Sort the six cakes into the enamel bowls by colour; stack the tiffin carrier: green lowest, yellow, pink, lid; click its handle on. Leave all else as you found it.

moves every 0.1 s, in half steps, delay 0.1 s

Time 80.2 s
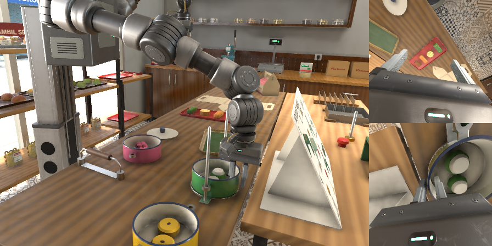C518 R542601421500600500409500540021e487503436 L497516601500600500478500598110e466424651

hold
hold
hold
R499462499
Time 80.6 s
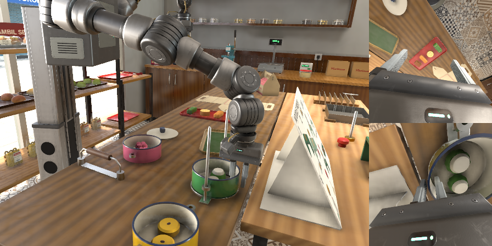C518 R542601422500600500409500540021e487503437 L498516601500600500478500598110e466424651

R500424500
R501390499
R497382500
R497376500
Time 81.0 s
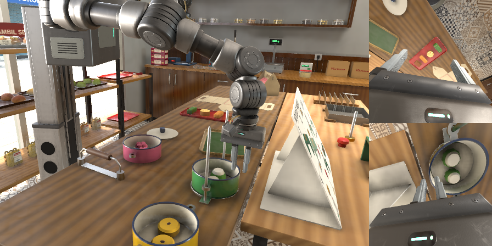C518 R542586421500600500409500540021e486493431 L498516601500600500478500598110e466424651

R499374501
R499378499
R497382492
R490398464500502500500
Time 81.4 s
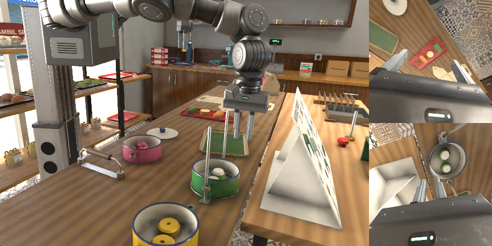C518 R542562421500600500409500540021e483477426 L498516601500600500478500598110e465424651

R478418436500506500500
R459452412501508501500e463466457
R440482406501510501500
R418500412500510500500
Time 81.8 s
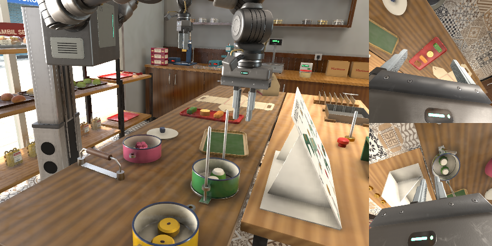C518 R538548411500600500410500543021e478466421 L498516601500600499478501598110e466424651

R401502427500510500500
R392500443500508500500
R389504449500508500500
R392516454499508501500
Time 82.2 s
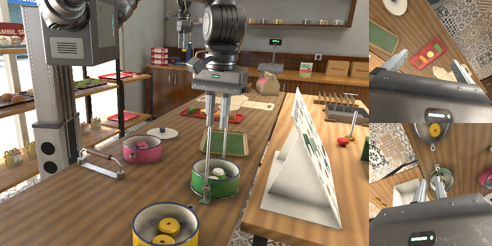C518 R517548395500600500413500549021e461465403 L498516601500600500478500598110e466424651

R395534457499508501500e402520438
R402558461500508500500e413530449
R414576463501508501500
R425592469501510501500
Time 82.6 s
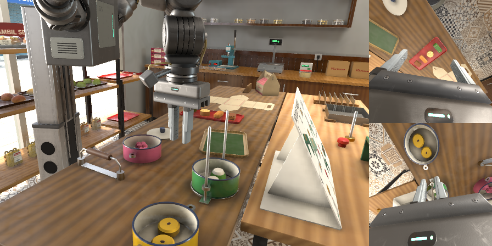C518 R498556386500600500416500554021e441469390 L498516601500600499478501598110e465424651

R437600474500510500500
R447600478500508500500e464554483
R454594482500508500500e471556487
R461582483
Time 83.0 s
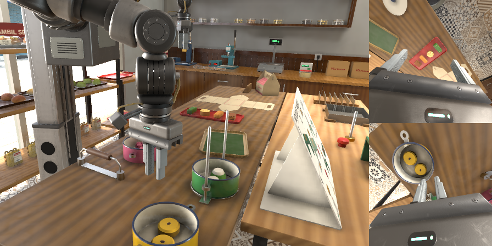C518 R487573382500600500419500559021e431478385 L497516601500600500478500598110e466424651

R468568487499506499500
R481538494
hold
hold
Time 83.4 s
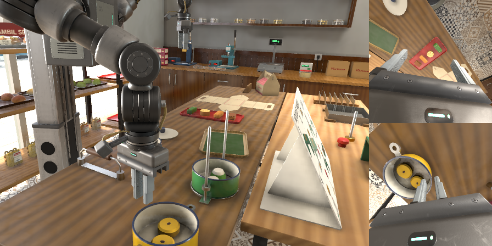C518 R480587379500600500421500562021e428485384 L498516601500600500478500598110e465424651

R501498501
hold
hold
hold
R503500500
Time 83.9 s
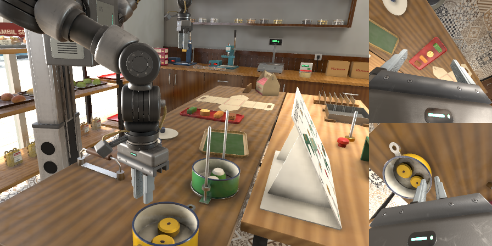C518 R480587379500600500421500562021e428485384 L498516601500600500478500598110e465424651

hold
hold
hold
hold
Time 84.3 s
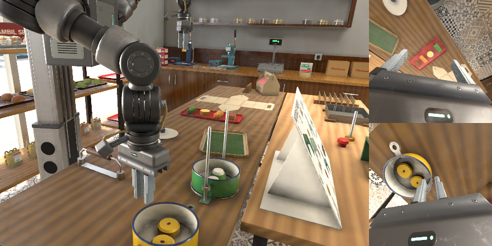C518 R481587379500600500421500562021e428485384 L498516601500600500478500598110e465424651

R497528500
R497554500
R497568500
R500558500
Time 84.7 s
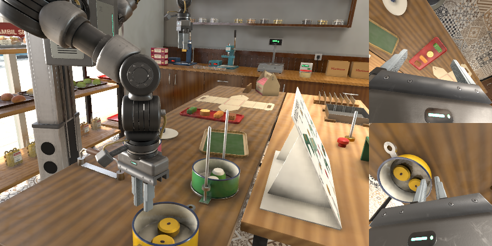C518 R480593379500600500421500562021e430487384 L497516601500600500478500598110e465424651

R500544500
R499530501500500500500
R499514501
hold
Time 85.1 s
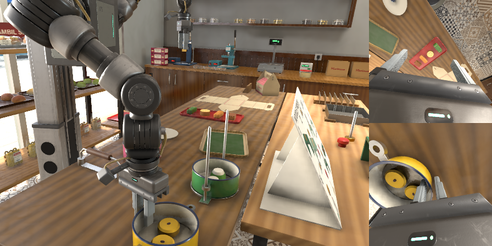C518 R480601379500600500421500562021e434491386 L498516601500600500478500598110e465424651

hold
R500500500500500500479
hold
hold
hold
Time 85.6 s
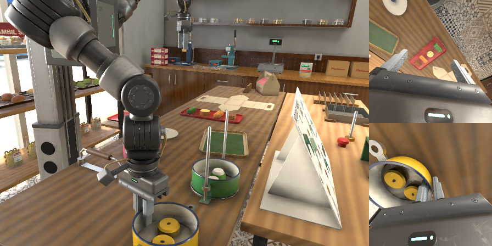C518 R480602379500600500421500562007e434492386 L498516601500600500478500598110e465424651

hold
hold
R500464500
R500428500
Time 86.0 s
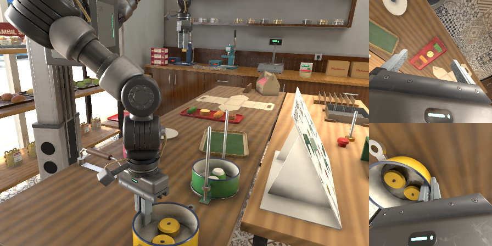C518 R480602379500600500421500562005e434492386 L498516601500600500478500598110e465424651

R503394500
R499384501
R501378501
R501378501
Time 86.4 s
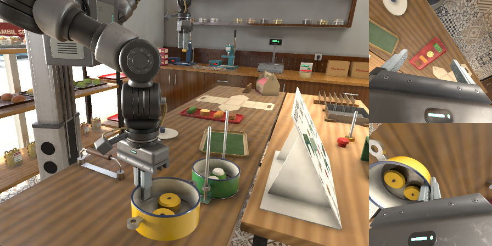C518 R480582379500600500421500562005e427486384 L498516601500600500478500598110e465424651

R503380500
R501384501e484466499
R504400507e493452502
R508416512e503442506
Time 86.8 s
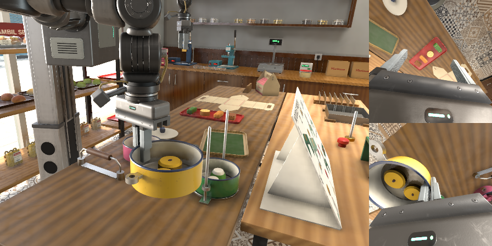C518 R480562379500600500421500562005e422480382 L498516601500600500478500598110e465424651

R511426518500498500500e506438508
R521436539500494500500e519446512
R538444568499490499500e533448517
R550462590499486499500
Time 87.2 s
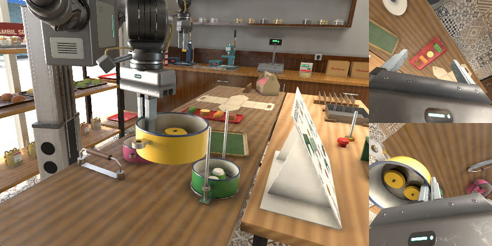C518 R483546384499600501420499560005e424469384 L497516601500600500478500598110e466424651

R556474601499484499500
R556488601500486500500
R557494603501486499500
R557498603501486499500e574474541
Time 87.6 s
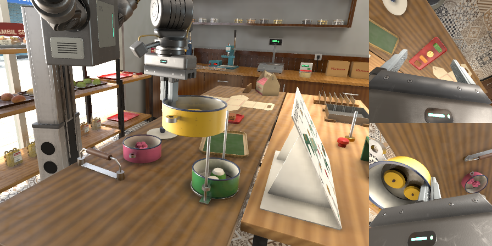C518 R494542404499600500414499552005e435461389 L498516601500600500478500598110e466424651

R556498601500486497500e574472547
R553498599500486497500e571474550
R550498593500486497500
R545496581501488499500
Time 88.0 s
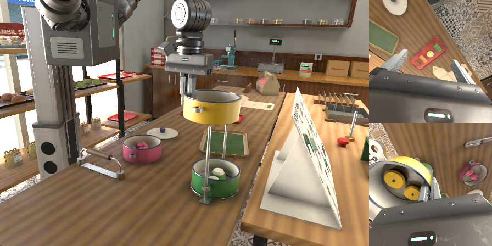C518 R505543423499600500410499543005e450456398 L498516601500600500478500598110e466424651

R536496567501490499500
R523498540
R508498515
hold
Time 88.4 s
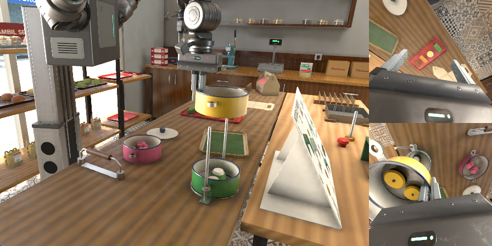C518 R511543435499600501408499538005e460454406 L498516601500600500478500598110e465424651

R499496499
hold
R501498501497500497500
R501500501
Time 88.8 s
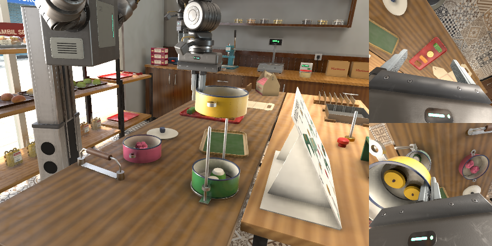C518 R511542434499600501408499538005e460454406 L498516601500600500478500598110e465424651

R501520501
R499548501
R500564500
R501564499
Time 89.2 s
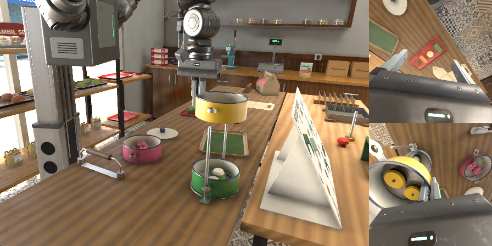C518 R511549435500600500408500538005e461457406 L498516601500600499478500598110e466424651

R501550499
R499536501e507516501
R499520501e504506501
hold
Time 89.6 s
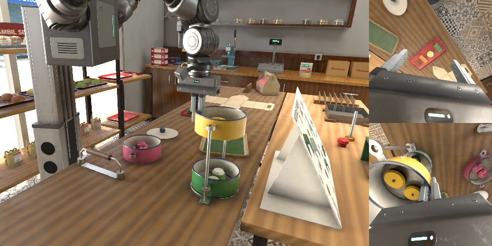C518 R511558435500600500408500538005e463463406 L498516601500600500478500598110e466424651

hold
hold
hold
R501532501e506532497
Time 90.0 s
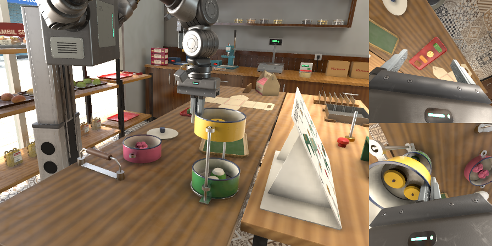C518 R511559435500600500408500538005e464463406 L498516601500600500478500598110e466424651

R500570500e511558497
R501598499
R503596497
R501586499
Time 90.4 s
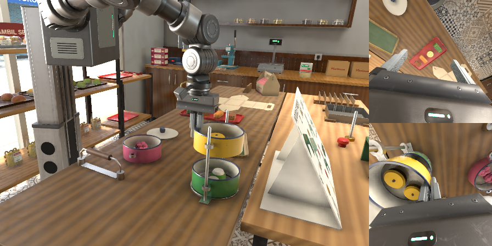C518 R511573435499600500408500538005e466471406 L498516601500600500478500598110e465424651

R500568500
R503546500e504538501
R501532501501500499516e499534499
R500516500
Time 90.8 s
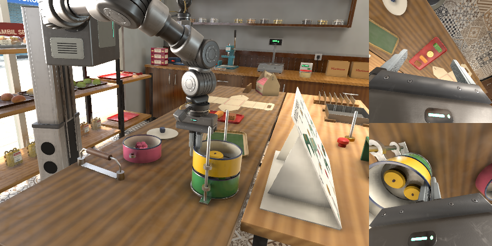C518 R511586435500600500408500538005e468481407 L498516601500600499478501598110e465424651

hold
R499500499
hold
hold
hold
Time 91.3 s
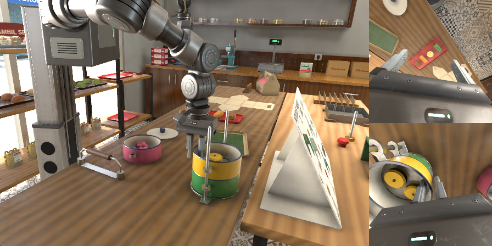C518 R511587434500600500408500538021e468484407 L498516601500600499478500598110e465424651

R500466500
R497430503
R487408520500498500500
R469410539499494501500
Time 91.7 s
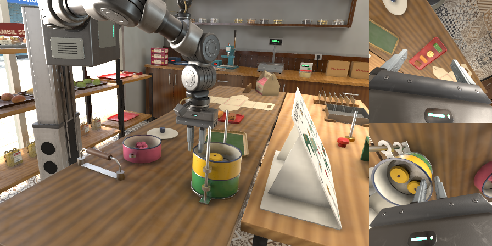C518 R511579435500600500408500538021e467480406 L498516601500600500478500598110e465424651

R453436562499492501500e497458503
R442470577499492501500
R434504589500490500500
R434528589501490501500
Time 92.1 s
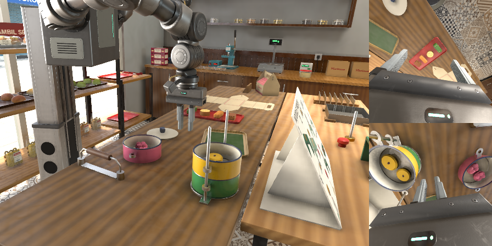C518 R501568447500600499406501534021e465472405 L497516601500600500478500598110e465424651

R436546583501490501500
R439554580501490501500
R443556573500490500500
R449558567500492500500e547542552
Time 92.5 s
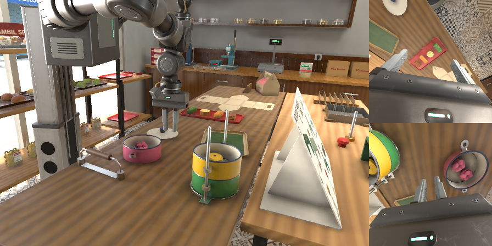C518 R489577463500600500404500527021e472478411 L498516601500600500478500598110e465424651

R459550555500494500500
R468540544501494501500
R478524526
hold
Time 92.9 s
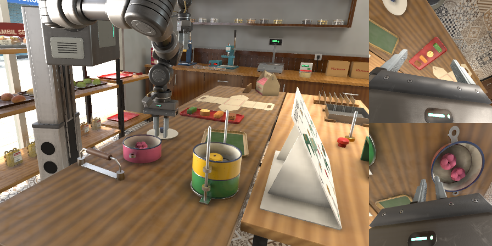C518 R481586474500600500403500522021e480486421 L498516601500600500478500598110e466424651

hold
R500500500
hold
R501516501
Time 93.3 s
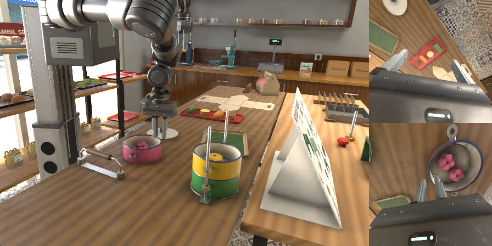C518 R481587474500600500403500522021e480487421 L498516601500600500478500598110e466424651

R500542500
R501562499
R501562499
R501550499
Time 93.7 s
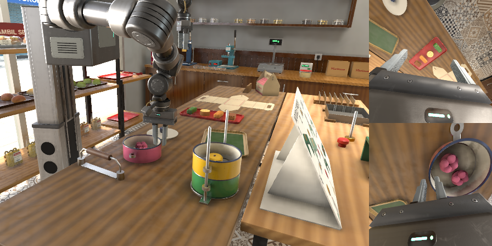C518 R481595474500600500403500522021e480492422 L498516601500600499478500598110e466424651

R499536499
R500522500
hold
hold
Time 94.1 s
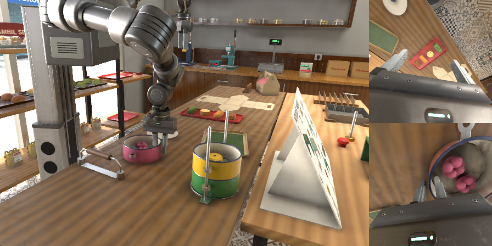C518 R481602474500600500403500522021e480499423 L498516601500600500478500598110e466424651

hold
R500500500499500499479
hold
R499500501500500500500
hold
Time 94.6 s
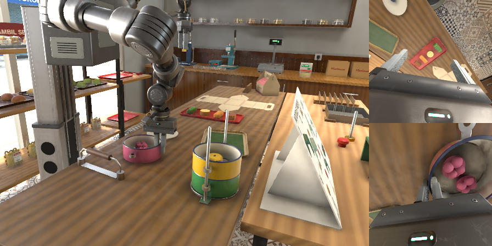C518 R481602474500600500402500522010e480499423 L498516601500600500478500598110e466424651

hold
hold
hold
hold
R500462500
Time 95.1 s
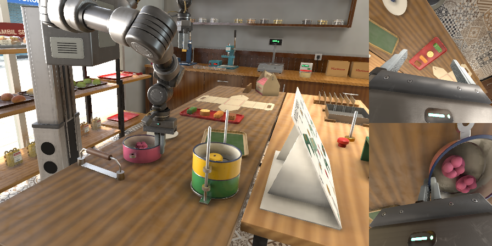C518 R481602474500600500403500522005e480499423 L498516601500600500478500598110e466424651

R504424496e502436489
R516394485500502500500
R527390474499504501500
R544394465
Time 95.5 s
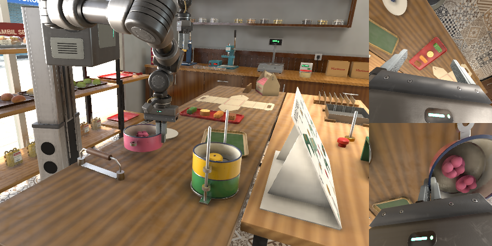C518 R483588472501600500403501523005e480489421 L498516601500600500478500598110e465424651

R555400453501506501500
R563410444501506501500
R567416442500506500500
R569420441499506501500e472442480
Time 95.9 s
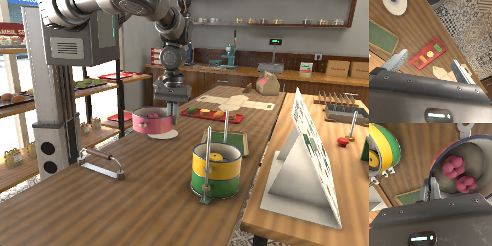C518 R494569463500600500404500526005e474475413 L498516601500600500478500598110e465424651

R572422441499506501500e478446488
R573426439500506500500e483454495
R574432438500506500500e489454503
R578438431500506500500e498452514
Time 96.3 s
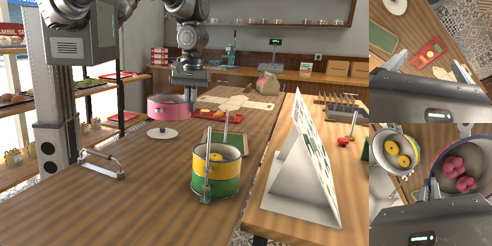C518 R508554451500600500405500530005e469465410 L498516601500600499478500598110e466424651

R584444428500506500500e508458524
R585456426499506499500
R588468426499506499500
R587480428
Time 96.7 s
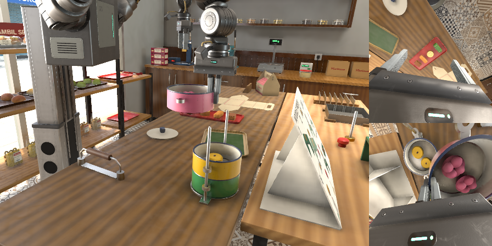C518 R524544437500600500406500534005e469457414 L498516601500600500478500598110e466424651

R581488431499506501500
R570494440
R556498451
R533502473499502499500
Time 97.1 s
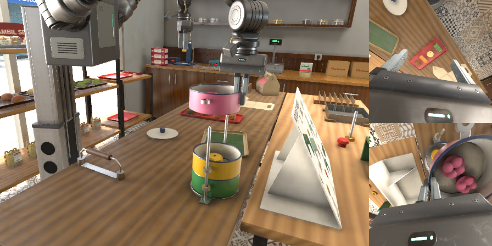C518 R540542424500600500407500537005e478459423 L498516601500600500478500598110e466424651

hold
R499500499
R494498500500500503500
hold
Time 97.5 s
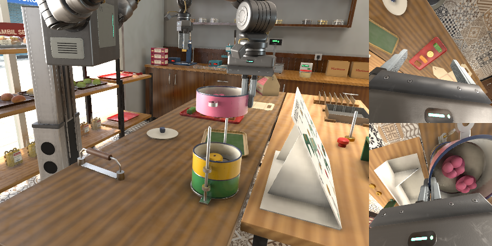C518 R543542421501600499407501537005e481461427 L498516601500600500478500598110e466424651

hold
hold
hold
hold
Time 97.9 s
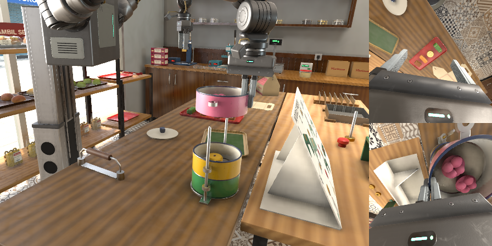C518 R543542422500600499407500537005e481461428 L498516601500600500478500598110e466424651

R496496502
hold
hold
hold
R497526503501500501500
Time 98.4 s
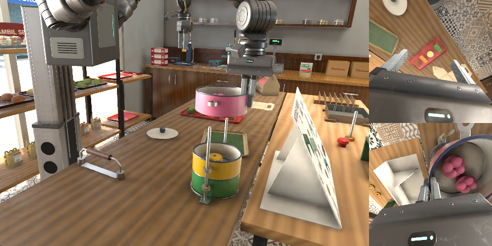C518 R542542422500600499407500537005e481461428 L498516601500600500478500598110e466424651

R497554503503500503500
R496572502
R499564499
R497550500
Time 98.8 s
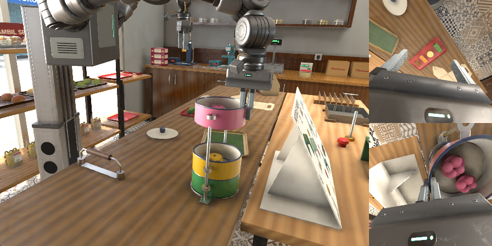C518 R542552422499600500407499537005e482466427 L498516601500600500478500598110e466424651

R497534500
R497516503
R499506501500498500500
hold
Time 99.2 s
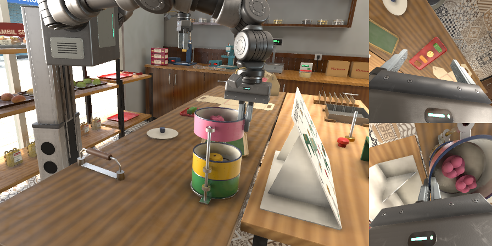C518 R542559422500600500407499538005e483471427 L498516601500600500478500598110e466424651

hold
R499496501
hold
hold
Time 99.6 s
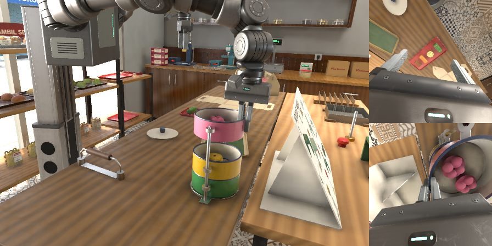C518 R542559422500600500407500537005e483471426 L498516601500600500478500598110e466424651

R500496503
hold
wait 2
R500524503
R500550503
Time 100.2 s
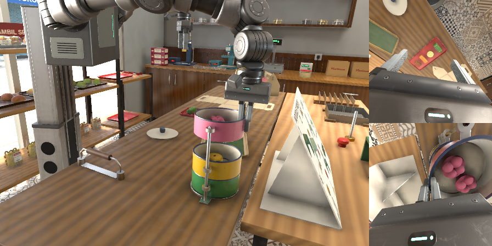C518 R542559422500600500407500537005e483471427 L498516601500600500478500598110e466424651

R500566500
R500558500
R500542500
R500530503500500500516
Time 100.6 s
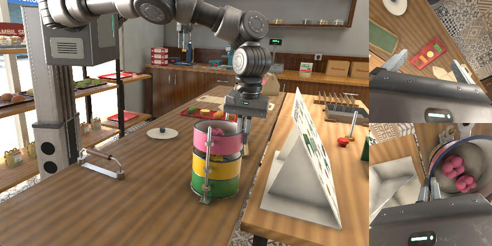C518 R542569422499600500407499537005e484478427 L498516601500600500478500598110e466424651

hold
hold
hold
R499500499
